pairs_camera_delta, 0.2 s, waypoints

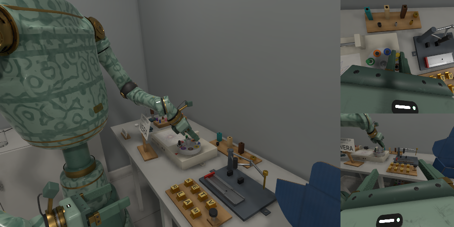R -145 213 520, 77 -21 60, 61 -2 -79, 110. L 114 106 889, 68 65 34, 15 34 -93, 10. Base. Camera 543, -8 -93 -35

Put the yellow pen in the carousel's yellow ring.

R: position x=+0 y=+0 z=+0 | L: position x=-1 y=+11 z=+5 grip=-10 | base forward=+0 left=+0 turn_left=+0.0
